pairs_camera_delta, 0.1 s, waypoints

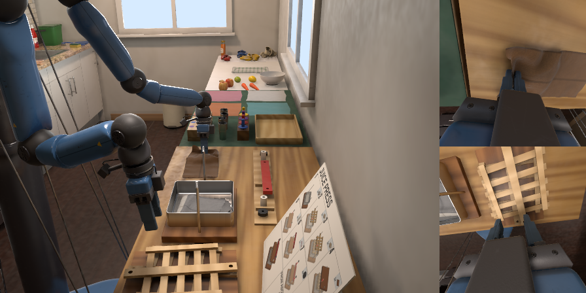R -157 169 924, 16 91 39, -3 40 -92, 46. L -66 19 1712, 2 97 24, -6 24 -97, 7. Base. Camera 709, -3 -92 -40

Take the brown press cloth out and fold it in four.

R: position x=+1 y=+0 z=+0 rotation rx=+0.0 ry=-0.5 rz=-0.2 grip=-1 | L: position x=-1 y=+3 z=+0 rotation rx=+0.5 ry=-0.2 rz=+0.4 grip=-1 | base forward=+0 left=+0 turn_left=+0.0
